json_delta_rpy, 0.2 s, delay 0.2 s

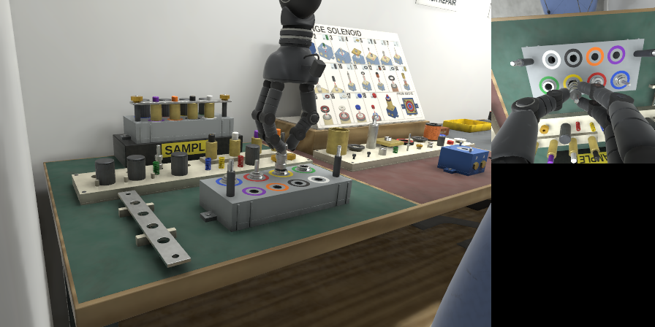R 592 -40 119, 1 4 -100, 13 99 4, 11, tips 0 -16 176, 15 17 178, -15 17 178. Base. Camera 55 386 268, 81 -51 -28, -52 -85 4

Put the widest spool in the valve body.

{"arm": {"position": {"x": -0.1, "y": -0.1, "z": -2.5}, "grip": 0.00}}
